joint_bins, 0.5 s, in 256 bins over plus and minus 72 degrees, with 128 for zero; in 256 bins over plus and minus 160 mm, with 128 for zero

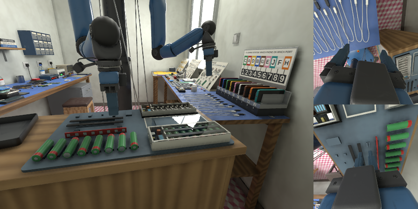R joints -2 9 93 1 -102 -69, 489 -198 934, -1 1 -100, 95 -32 -1, 18. L joints 26 -6 123 0 -109 15, 379 360 1007, 13 6 -99, 65 -76 4, 94. Torso joints 816. Base. Camera 926 -296 1102, -81 48 -33, 51 86 1

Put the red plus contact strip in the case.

145 133 117 128 134 111 48 128 128 128 128 128 128 255 128 128 128 128
